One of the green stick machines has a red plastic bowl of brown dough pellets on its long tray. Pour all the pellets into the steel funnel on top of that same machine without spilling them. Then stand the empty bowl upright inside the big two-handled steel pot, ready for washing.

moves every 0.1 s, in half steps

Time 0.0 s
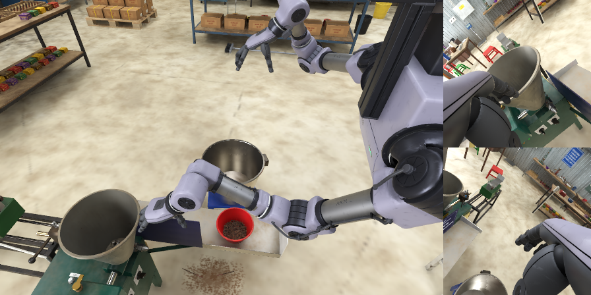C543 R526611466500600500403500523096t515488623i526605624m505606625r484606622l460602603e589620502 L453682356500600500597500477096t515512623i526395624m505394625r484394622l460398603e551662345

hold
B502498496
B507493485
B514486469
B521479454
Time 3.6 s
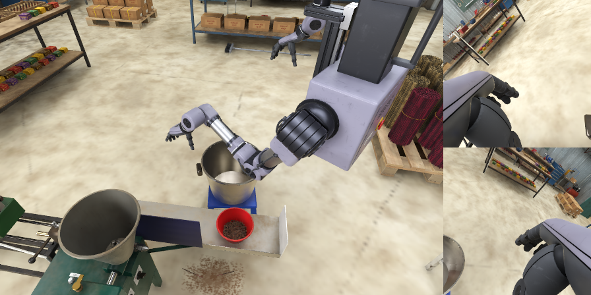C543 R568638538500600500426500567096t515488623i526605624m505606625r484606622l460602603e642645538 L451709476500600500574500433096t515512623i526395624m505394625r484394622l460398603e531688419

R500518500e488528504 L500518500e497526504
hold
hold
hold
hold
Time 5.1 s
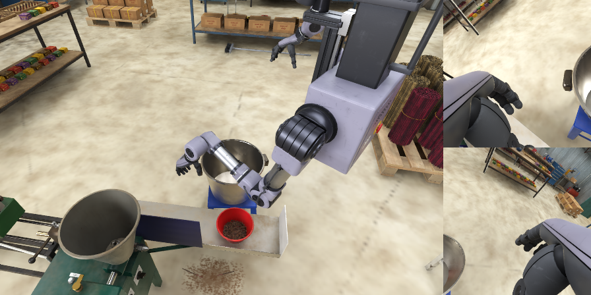C543 R568640538500600500426500567096t515488623i526605624m505606625r484606622l460602603e640648539 L463732448523597497580480443052t515487624i523420626m505420625r486420622l464416609e537701396

L548564437494488480500t499500500i500500499m500501500r500505500l502508500
L551564442494490480500t500492499i500504499m500502499r500505500l502508500
L552566444496490479500t500501500i500503500m500502500r500501500l500501500
L553566441497488481500t500497500m500505500r500503500l500501500
L551562442495488482500t500497500i500504500m500504500r500502500l501503500
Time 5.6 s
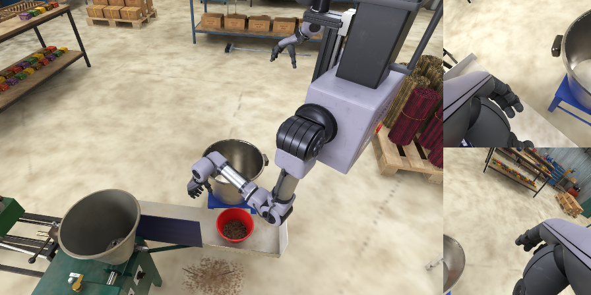C543 R568640538500600500426500567096t515488623i526605624m505606625r484606622l460602603e640648539 L478750432540592496580463453042t515482624i523426625m505426625r487426622l466423609e544703380

L548558446495490482500t501489499i500505500m500501500
L542554451496492484500t500499500i500501500m500501500l500501500
L533546456497492486500t499500500i500501500l500501500
L526536464497494490500t499503500i500499500
L519528472498496492500t500501500
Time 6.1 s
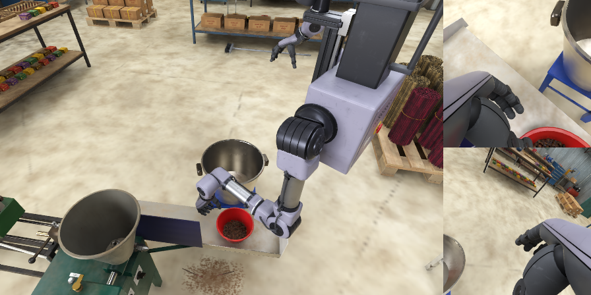C543 R568640538500600500426500567096t515488623i526605624m505606625r484606622l460602603e640648539 L488761421551586496578452460036t515478624i523428625m505427625r487427622l466427609e549703368

L513520482499498494500
L506510490
hold
hold
hold
L503520501i500501500r500501500l500501500
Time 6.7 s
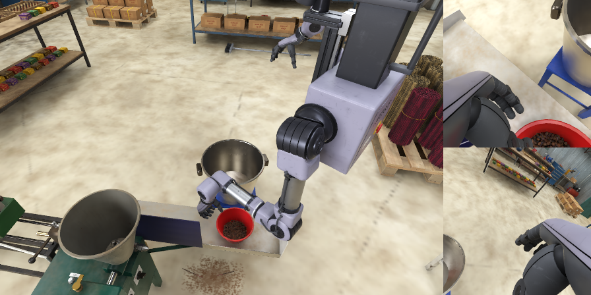C543 R568640538500600500426500567096t515488623i526605624m505606625r484606622l460602603e640648539 L489763419553585496577450461036t515479624i523428625m505427625r487427622l467427609e549703366

L508542503t500495500i500503500m500501500r500502500
L512556501500502500500t500499500i500501500
L512560501t500498500i500502500r500503500l501503500
L512560496t501491498i500505499m500503499
L513556495t500498500i500503500m500503500r500503500
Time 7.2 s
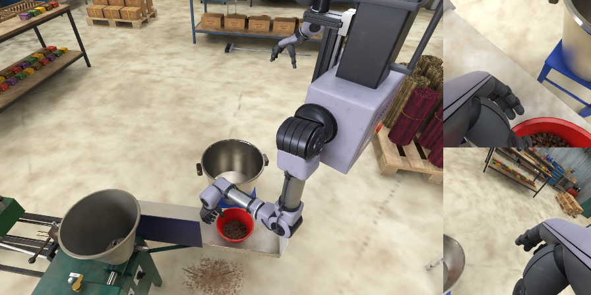C543 R568640538500600500426500567096t515488623i526605624m505606625r484606622l460602603e640648539 L491777419553584496577450460030t515474624i522431625m505429625r487430622l467430609e550703368

L512550494t500498500i500503500m500504500r500504500l501504500
L511544494t499500502i500503501m500503501r500505500l501505500
L509536495t500498500m500504500
L507528496t500497500m500504500
L504514498t500495499i500504499m500502500r500501500
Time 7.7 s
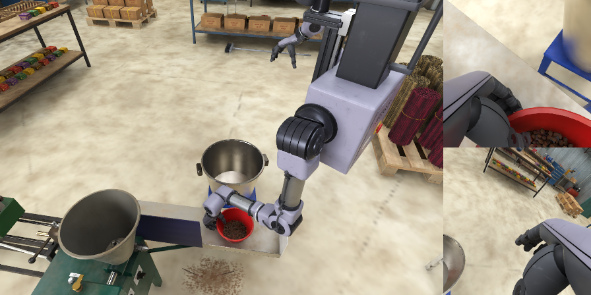C543 R568640538500600500426500567096t515488623i526605624m505606625r484606622l460602603e640648539 L494788418553585496577450460021t515471624i522436626m505435625r488436622l468435609e551703370

L500504500t500501500i500501499
Lt500499500i500501499
Lt501493498i500505499m500502499r500505500l501505500
Lt500498500i500502500m500503500r500503500l501503500
Lt500502501i500502501m500504501r500505500l501505500
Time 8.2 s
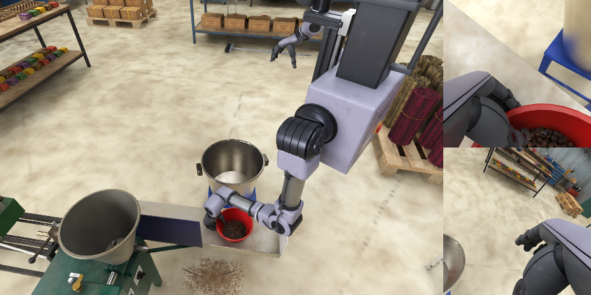C543 R568640538500600500426500567096t515488623i526605624m505606625r484606622l460602603e640648539 L494789418553585496577450460013t515467623i522441625m505438625r488440622l469439609e551703370

Li500502501m500504501r500505500l501505500
Li500504501m500505500r500505500l501505500
Li499505500m500506500r500505500l501505500
Li499506500m500506500r500505500l501505500
Li499506500m500506500r500504500
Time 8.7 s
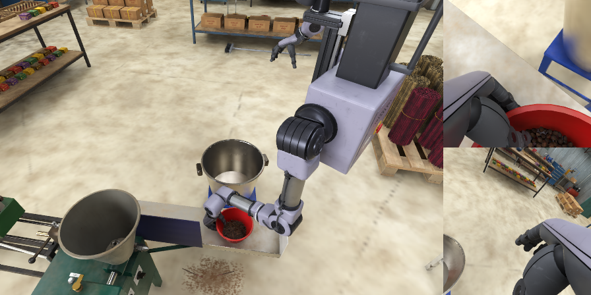C543 R568640538500600500426500567096t515488623i526605624m505606625r484606622l460602603e640648539 L494789418553585496577450460010t515470625i521445626m505445626r489447622l470446610e551703370

Lt500492499i500504499m500502499
Lt501480494i499509496m500504497
Lt500496500i500501500m500502500
Lt500497499i500503499m500502500r500502500l500502500
Lt502486495i499510496m500505498r500504500l501504500
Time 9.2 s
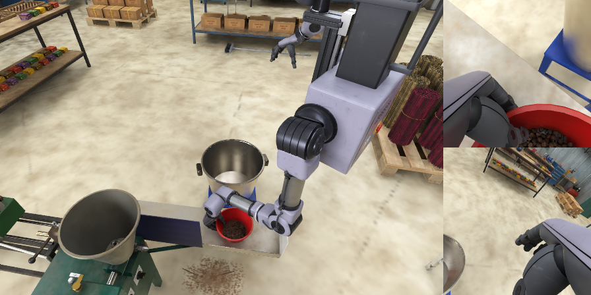C543 R568640538500600500426500567096t515488623i526605624m505606625r484606622l460602603e640648539 L494788418553585496577450460001t515465624i521450625m505448626r489450622l471449610e551703370

Lt503473489i499515493m500507496
R500500500 Lt504471487i499516493m500508496
Li499517492m500509496
Lr500505497
hold
Lt505472487
L499490498r500503499
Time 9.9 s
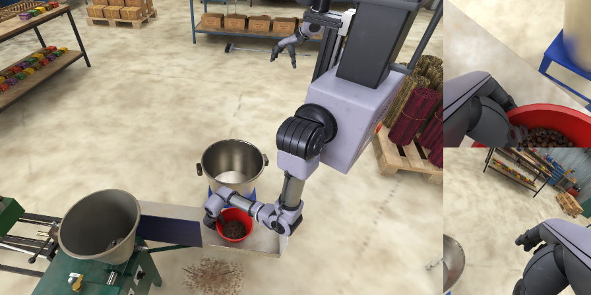C543 R568640538500600500426500567096t515488623i526605624m505606625r484606622l460602603e640648539 L494788418553585496577450460000t515463624i521451625m505449625r489453621l472452609e551703370

L497472499
L492450497
L489432497
L481418494498498501500
L473408491
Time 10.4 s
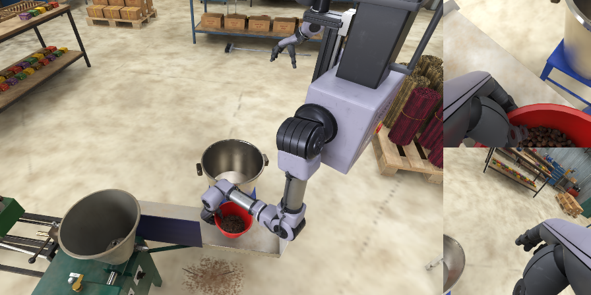C543 R568640538500600500426500567096t515488623i526605624m505606625r484606622l460602603e640648539 L492775417552585496578451461000t515463624i521451625m505449625r489454621l472452609e552703366

L464400487499498498500
L456402484499496498500
L451404483497496499500
L449404484497496499500
L446404483497496499500
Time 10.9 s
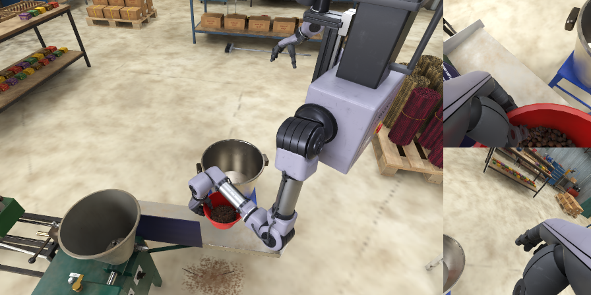C543 R568640538500600500426500567096t515488623i526605624m505606625r484606622l460602603e640648539 L481749413551586497580451464000t515463624i521451625m505449625r489454621l472452609e541701356

L446406483497496499500
L451408483500496500500
L453412484500496500500
L459426485497496499500
L465438489
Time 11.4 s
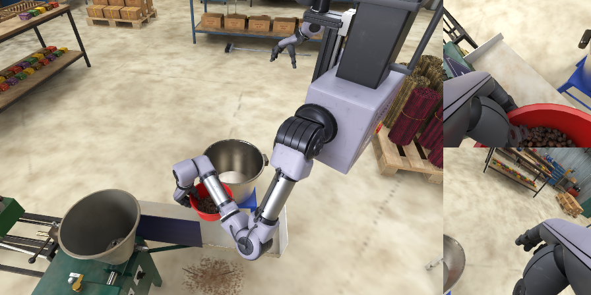C543 R568640538500600500426500567096t515488623i526605624m505606625r484606622l460602603e640648539 L467724408550586498582452468000t515463624i521451625m505449625r489454621l472452609e520692345

L473450491500498500500
L480464492500498500500
L488478495
L496490500
hold
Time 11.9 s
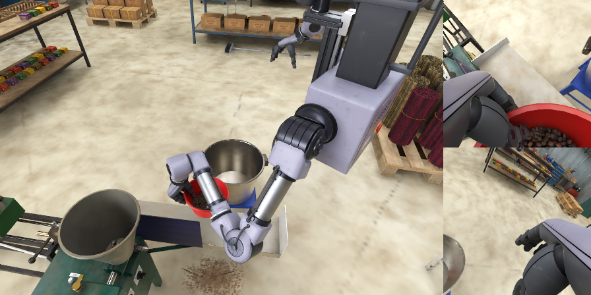C543 R568640538500600500426500567096t515488623i526605624m505606625r484606622l460602603e640648539 L464718407550587498582452469000t515463624i521451625m505449625r489454621l472452609e512686340

L500500500
L499500498499500498500m500509495r500501499
L490492494
L475478486496498502500
L455462474494496505500
L440448466493496508500
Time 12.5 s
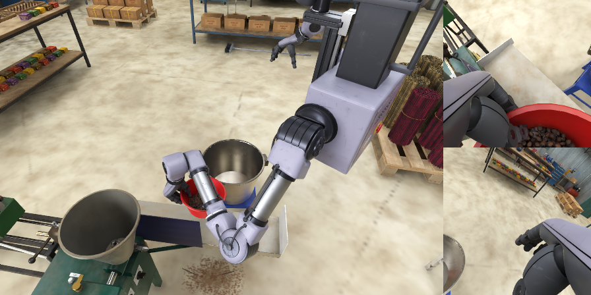C543 R568640538500600500426500567096t515488623i526605624m505606625r484606622l460602603e640648539 L459714404549587497583453471000t515463624i521451625m505449625r489453621l472452609e507681336

L430438460491496509500
L428436456491496509500
L426434457492496511500
L425432455490496512500
L425432455490496512500t506471487r500500501
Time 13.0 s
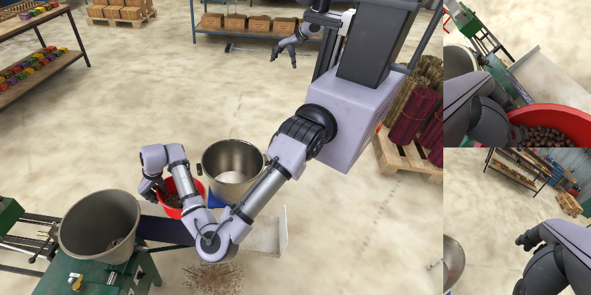C543 R568640538500600500426500567096t515488623i526605624m505606625r484606622l460602603e640648539 L439697393540591492589459477000t515463624i521451625m505449625r489453621l472452609e492660327

L425432455490496512500
L425434455490496512500
L423438456490496512500i499518492r500502499
L422444457490498512500t505472487r500504498
L416450455489498513500
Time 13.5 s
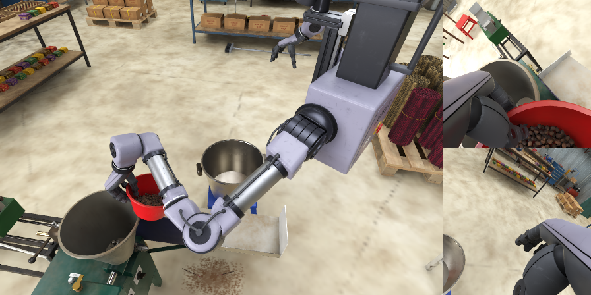C543 R568640538500600500426500567096t515488623i526605624m505606625r484606622l460602603e640648539 L418681381530594486593468483000t516463624i521450625m505450625r489455621l472452609e485654331

L412460456489498514500
L410470456489498514500
L407476456487496514500
L405482455488498515500
L404484457486500516500
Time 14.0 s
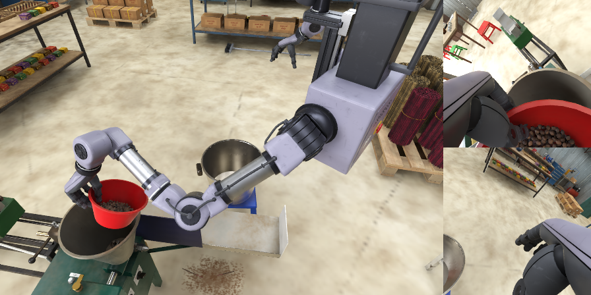C543 R568640538500600500426500567096t515488623i526605624m505606625r484606622l460602603e640648539 L396673370520596479597477488000t516463624i521451625m505450625r489456621l472452609e476657351

L403486456483500520500
L405484459482500523500t504471486i499518491r500499500
L407484460482502525500
L416482464479504529500
L430482473478504532500t503472487r500501499
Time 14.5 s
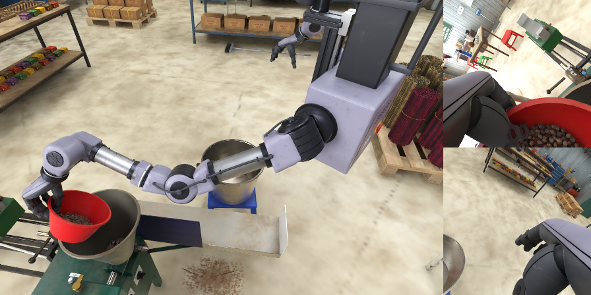C543 R568640538500600500426500567096t515488623i526605624m505606625r484606622l460602603e640648539 L368668357499594465599497489000t516463624i521450625m505450625r489455620l472452609e468649367

L447482485476504533500
L468486494474504533500
L482486500474506532500
L491488505475506531500
L495488507475506531500
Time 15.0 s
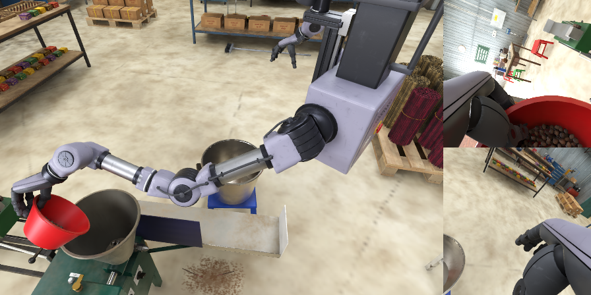C543 R568640538500600500426500567096t515488623i526605624m505606625r484606622l460602603e640648539 L359664354475582449597520484000t516463624i521450625m505450625r490456620l472452609e471655366

L500488509475506531500
L507488510477508530500
L514488513477508530500
L517488516476508528500
L521486519474508529500
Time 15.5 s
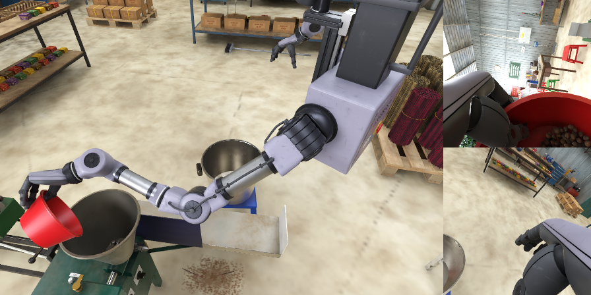C543 R568640538500600500426500567096t515488623i526605624m505606625r484606622l460602603e640648539 L360659357449556435585543470000t516463624i521450625m505451624r490456620l472452609e479666358

L521488519476508528500
L523490518476508528500
L524490519475508526500i498520490m500506496
L524490521475506526500
L524490521475506526500
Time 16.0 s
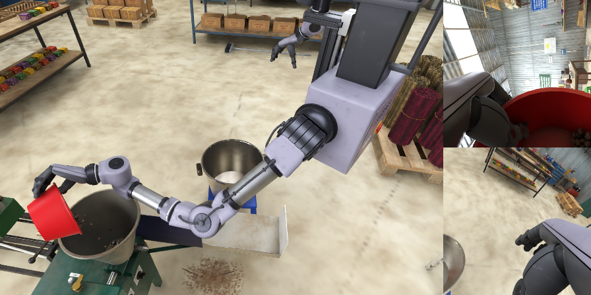C543 R568640538500600500426500567096t515488623i526605624m505606625r484606622l460602603e640648539 L366655362434526430570555454000t516462624i521450626m505452624r490456620l472452609e486671351

L524490521477506525500
L524486519477506525500
L524482521477506525500
L524480521474506524500
L524480521474506524500
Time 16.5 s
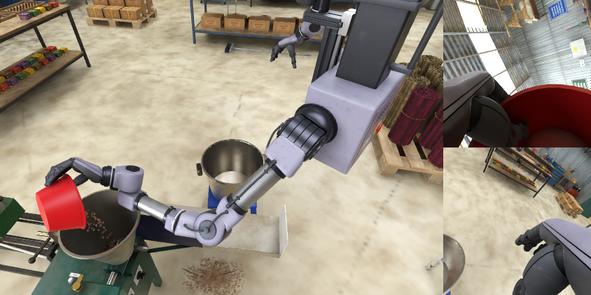C543 R568640538500600500426500567096t515488623i526605624m505606625r484606622l460602603e640648539 L372651368428498431555558440000t516462624i521449626m505451624r490456620l472452609e490673345

L524478519477506525500t501473488i498521490m500505497
L525478518477504525500
L526478520476504524500
L528478524476502524500
L529478526477502525500
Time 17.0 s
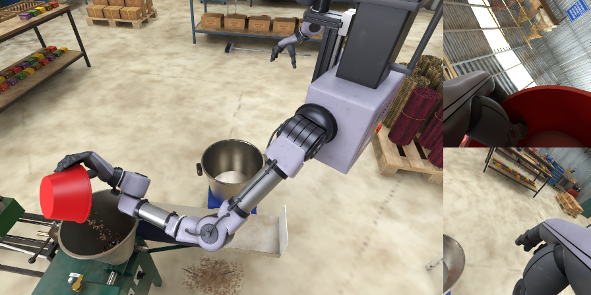C543 R568640538500600500426500567096t515488623i526605624m505606625r484606622l460602603e640648539 L380644375429464439538554425000t516461623i521449626m505450625r489456620l472452609e492672341

L527480526477500525500
L524482521480500522500
L521486519482500518500
L516490514485500515500
L512494510490500512500
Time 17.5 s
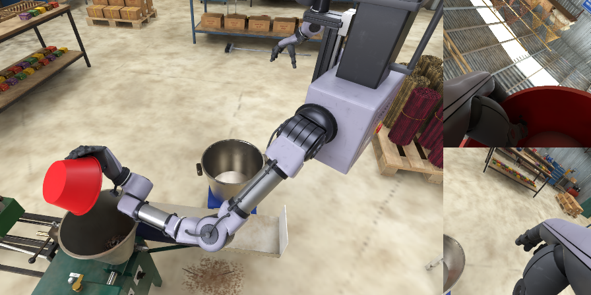C543 R568640538500600500426500567096t515488623i526605624m505606625r484606622l460602603e640648539 L386639381437443447529547416000t515461623i521449626m505450625r489456620l472452609e492671341

L507496505495500507500
hold
hold
L500498500
Lt502475488i498522489
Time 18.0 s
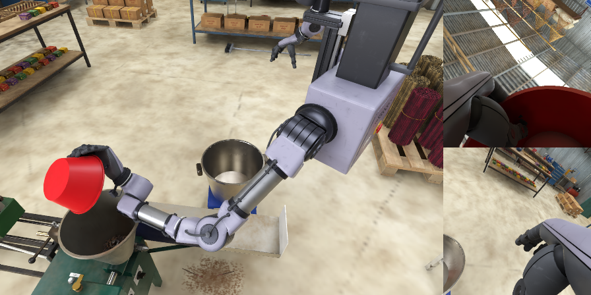C543 R568640538500600500426500567096t515488623i526605624m505606625r484606622l460602603e640648539 L388638382440439449527545415000t515461623i521449626m505450625r489456620l472452609e492671341

L499500498503500496500
L496502493507500492500
L494506485514500484500
L492510480520500478500
L491514478525500474500
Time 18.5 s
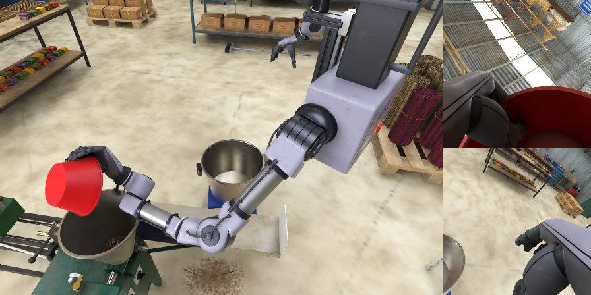C543 R568640538500600500426500567096t515488623i526605624m505606625r484606622l460602603e640648539 L386640379434451444532550419000t515462623i521449626m505450625r489456620l472452609e493672339

L490516476526500471500
L492518475526498471500
L493520477526496471500
L497520481524494472500
L503520485524494472500
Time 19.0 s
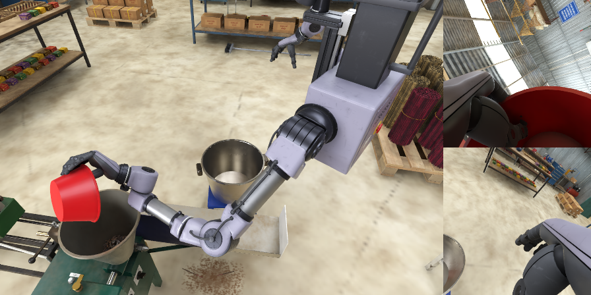C543 R568640538500600500426500567096t515488623i526605624m505606625r484606622l460602603e640648539 L384646373426481435546557432000t515462623i521449626m505450625r489456620l472452609e495672338

L512518489523494470500
L521516493522496468500t502475489r500502499
L530516498519496468500
L538518499517496467500
L542518503516496465500
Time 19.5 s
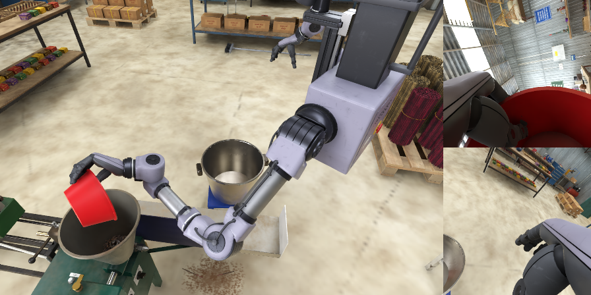C543 R568640538500600500426500567096t515488623i526605624m505606625r484606622l460602603e640648539 L390652370429518432566551445000t515462623i521449626m505450625r489456620l472452609e497672334

L543518505516494465500
L544520507516494465500
L545522508517494462500
L548526509514494461500
L548528511515496463500
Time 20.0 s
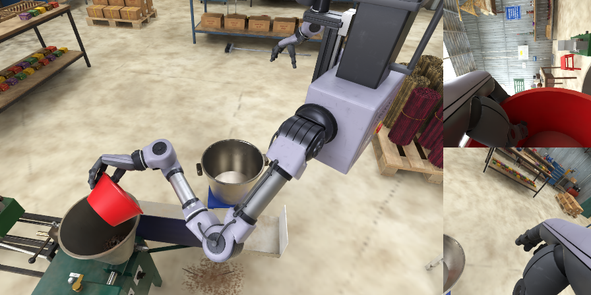C543 R568640538500600500426500567096t515488623i526605624m505606625r484606622l460602603e640648539 L403659372444549433583533455000t515462624i521450626m505450625r489456620l472452609e497671333

L551534512514498461500
L553542511512498462500
L557552514509500461500
L561564518509502461500
L562570520508504462500
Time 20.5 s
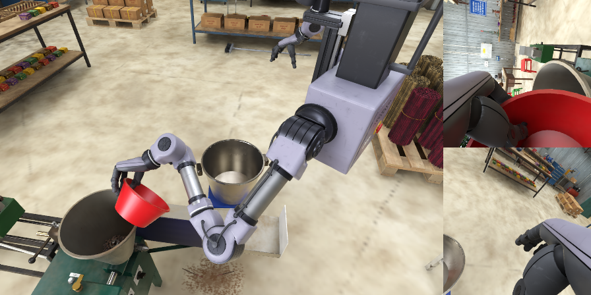C543 R568640538500600500426500567096t515488623i526605624m505606625r484606622l460602603e640648539 L419673376464571439590508457000t515462624i521450626m505450625r489456620l472452609e498670331

L563576522508506462500
L567578524508508462500
L569582525508508462500i498522489m500505498r500502499
L571580524507510465500
L572578526507510465500
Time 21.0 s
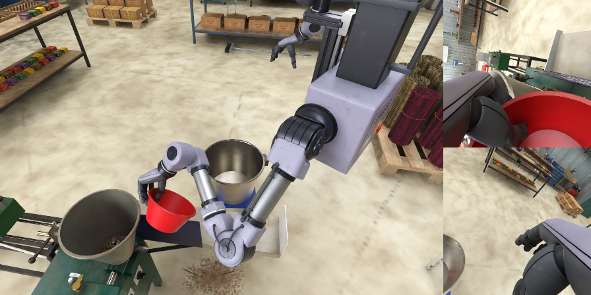C543 R568640538500600500426500567096t515488623i526605624m505606625r484606622l460602603e640648539 L435692381484582445586484451000t515462624i521450626m505450625r489456620l472452609e506679333

L573576523508510467500
L575574522507512469500
L581572517506512472500
L584568515506512472500
L588568513507512474500
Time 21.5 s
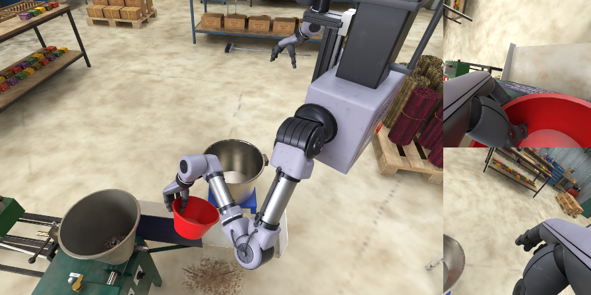C543 R568640538500600500426500567096t515488623i526605624m505606625r484606622l460602603e640648539 L459714387503587451571463440000t515462624i521450625m505450625r489456620l472452609e521688336

L586564510509512478500
L591564507510512479500
L593564506510514479500
L592562509510514479500
L592560509510514481500
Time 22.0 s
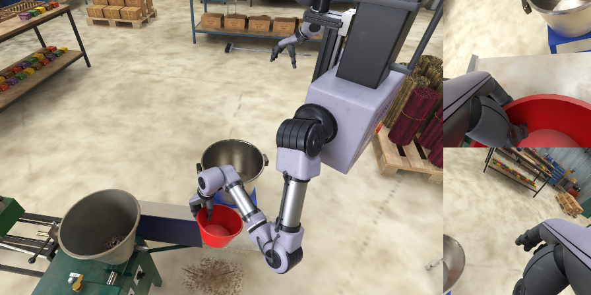C543 R568640538500600500426500567096t515488623i526605624m505606625r484606622l460602603e640648539 L483731389514589456555456429000t515462624i521450625m505450625r489456620l472452609e543693335

L590558508510512484500
L585554508510512484500
L578548507510512484500
L562538506507510487500
L547528503504506491500
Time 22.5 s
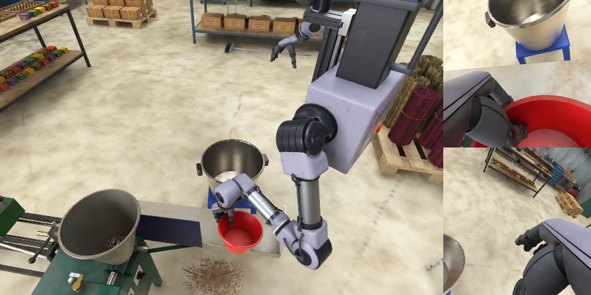C543 R568640538500600500426500567096t515488623i526605624m505606625r484606622l460602603e640648539 L505745391522590462540456420000t515463624i521451625m505450625r489456620l472452609e565693339

L535522502503504494500
L523514501504504495500
Lr500503498
hold
hold
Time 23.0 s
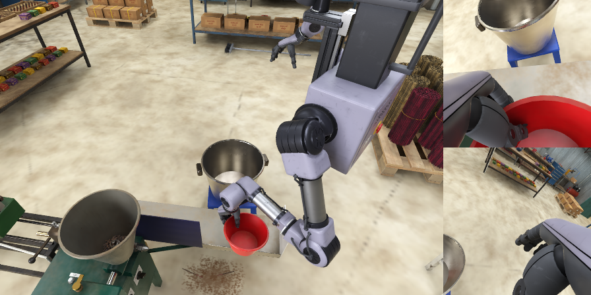C543 R568640538500600500426500567096t515488623i526605624m505606625r484606622l460602603e640648539 L510748392524590463537457418000t515463624i521451625m505450625r489456620l472452609e569692340

hold
B502499498
B507495493
B516488486
B525481478
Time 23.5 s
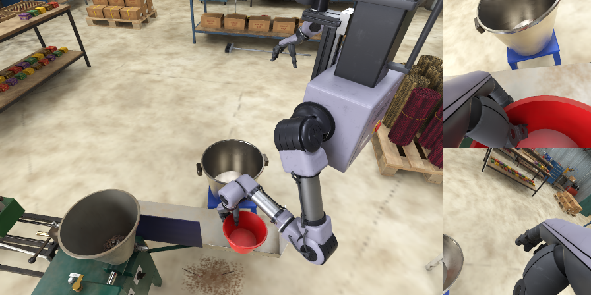C543 R570640541500600500427500568096t515488623i526605624m505606625r484606622l460602603e642648542 L509748396523590463535456417000t515463624i521451625m505450625r489456620l472452609e567692344

B533475471
B540470464
B545466459
B549463455
B552460453
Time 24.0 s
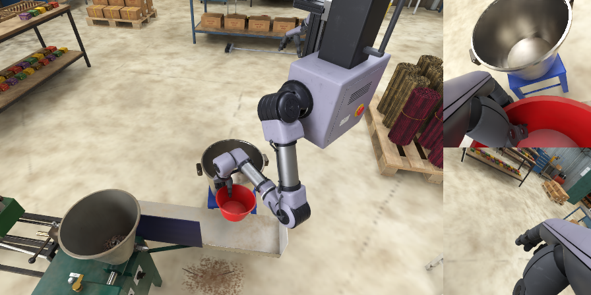C543 R582640567500600500436500577096t515488623i526605624m505606625r484606622l460602603e655648560 L504748430519590460525457413000t515463624i521451625m505450625r489456620l472452609e554692375

B554459451
B554458451
B553458451
B551460453
B547464457
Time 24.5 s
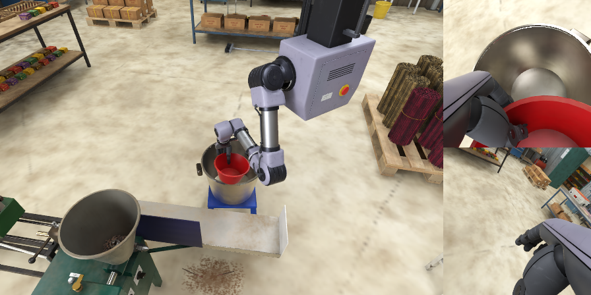C543 R608639606500600500452500588096t515488623i526605624m505606625r484606622l460602603e676648582 L505748487511590458508457410000t515463624i521451625m505450625r489456620l472452609e543692418

B542468462
B537472466
B529479474
B521484480
B512491489
